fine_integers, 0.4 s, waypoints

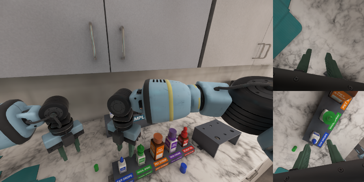R 452 43 139, 0 -1 -100, -45 -89 1, 42. L 462 267 109, 1 0 -100, 78 -62 1, 35. Base. Camera 197 1 475, 94 0 -34, 0 -100 0
45176,4331,13855,30449,-7214,19,4183,46180,26722,10926,28262,13619,102,3545,0,0,0

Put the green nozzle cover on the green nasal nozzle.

45260,-3480,16415,31302,-648,-94,4183,46256,19308,7159,28268,13607,104,3545,2,-25,5
